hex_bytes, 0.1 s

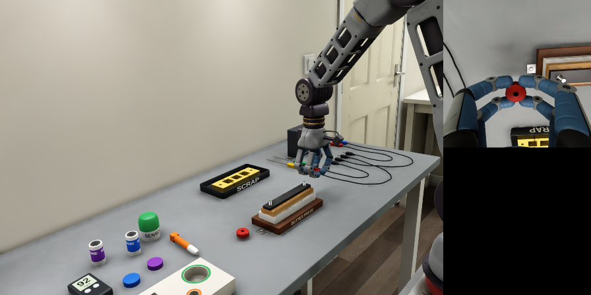R 242 420 983, 1 100 0, -75 0 -66, 7, tips 19 -13 130, 18 10 130, -18 10 130, -18 -11 130. Base. Camera 483, -2 30 95, 100 7 0

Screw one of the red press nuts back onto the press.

8008777C48067FD597FFF8008008008008008008007F47FA800800800800800800
